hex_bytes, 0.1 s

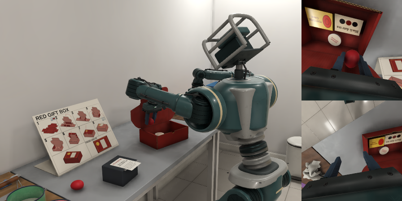R 259 426 1585, -9 99 11, -76 0 -65, 68. L -15 484 1497, -16 97 18, -79 -2 -61, 39. Base. Camera 1390, -1 23 97, 100 2 0

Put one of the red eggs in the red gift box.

8008008008008008006238227E88E8800800800ADB800800800
